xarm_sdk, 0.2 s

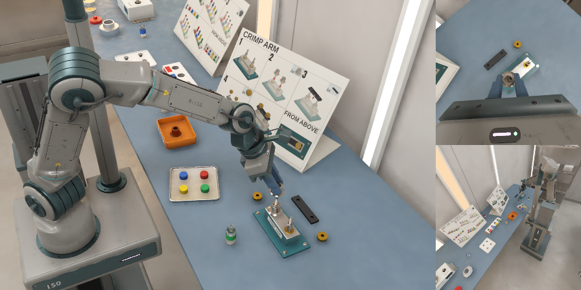R 261 503 131, 29 40 -87, 81 -59 -1, 24. Base. Camera 903 47 929, -69 32 -65, 41 91 0
arm.set_servo_cartesian([261.3, 503.4, 130.9, -179.6, -29.4, 53.4])
arm.set_gripper_position(184)
base.move(0.0, 0.0, 0.0)

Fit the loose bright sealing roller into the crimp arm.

arm.set_servo_cartesian([313.1, 503.1, 130.6, -180.0, -30.0, 48.1])
arm.set_gripper_position(107)
